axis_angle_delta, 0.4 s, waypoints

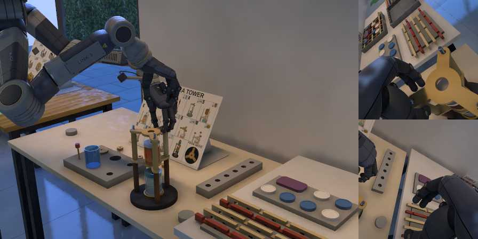R 463 -401 397, 0 0 -100, 99 17 0, 45, tips 15 17 124, 24 77 126, 7 77 126, -10 40 66, -21 39 60. L 512 -234 249, -2 -3 -100, -41 91 -2, 32, tips 15 -23 124, 24 -70 125, 6 -70 125, -10 -41 63, -22 -40 57. Base. Camera 130 -1524 772, 31 89 -35, 94 -33 -2

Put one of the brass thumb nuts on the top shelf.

right position: 0.0 0.0 0.0; gripper: 4.5; thumb: 0.0 0.0 0.0; index: 0.0 0.0 0.0; middle: 0.0 0.0 0.0; ring: 0.0 0.0 0.0; little: 0.0 0.0 0.0
left position: -0.2 1.5 4.8; rotation: 0.24 -0.93 -0.29 0.3; gripper: 3.3; thumb: 0.0 0.1 0.0; index: 0.0 -0.1 0.0; middle: 0.0 0.1 0.0; ring: 0.0 0.1 0.2; little: 0.0 0.0 0.2
base: 0.0 0.0 0.0
